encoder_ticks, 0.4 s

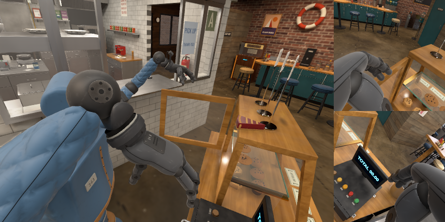R joints 138 46 -80 96 -83 105 -129, 431 -239 331, 0 0 -100, 100 0 0, 96, tips 17 -13 122, 29 106 123, 6 107 125, -18 107 121. L joints 123 76 -70 92 79 -84 81, 506 481 332, 56 -49 -67, -65 -76 1, 84, tips 16 4 124, 28 -96 125, 6 -96 125, -13 -40 67. Torso joints 426. Camera 444 -460 620, -5 88 -47, 99 9 6
3618,2571,1136,3139,1107,3242,584,96,17,-13,122,29,106,123,6,107,125,-18,107,121,3447,2907,1248,3098,2952,1089,2969,84,16,4,124,28,-96,125,6,-96,125,-13,-40,67,426

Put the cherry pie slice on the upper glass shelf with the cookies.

3618,2572,1137,3140,1107,3242,584,96,17,-13,122,29,106,124,6,107,125,-18,107,121,3430,2762,1233,3130,2827,1046,3186,84,16,4,124,28,-97,125,6,-97,125,-13,-40,67,426
